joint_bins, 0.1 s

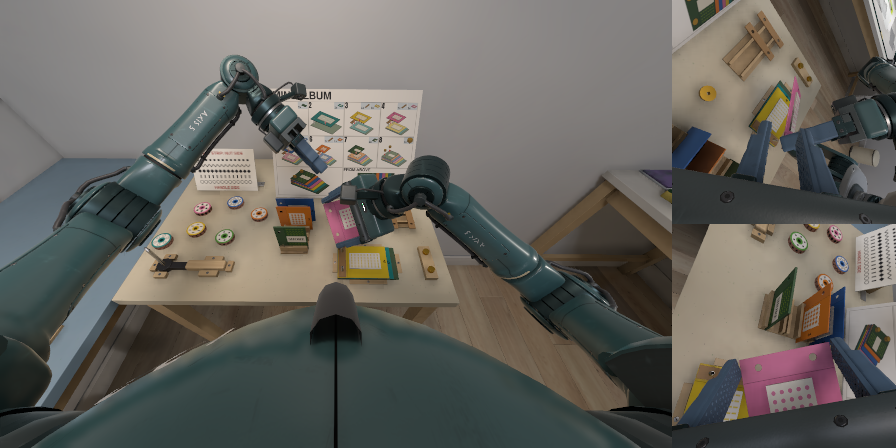R joints 39 28 -45 121 -124 78 -55, 418 1 931, 27 63 -73, 77 32 56, 90. L joints 68 20 -47 70 -78 97 -9, 510 37 1005, -28 -66 -69, -73 -32 61, 26. Torso joints 370. Base. Head 0 50. Camera 106 0 1294, 64 0 -76, 0 -100 0

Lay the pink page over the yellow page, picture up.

128 126 127 125 129 135 139 194 129 131 126 131 123 129 117 60 128 128 128 128 128 128
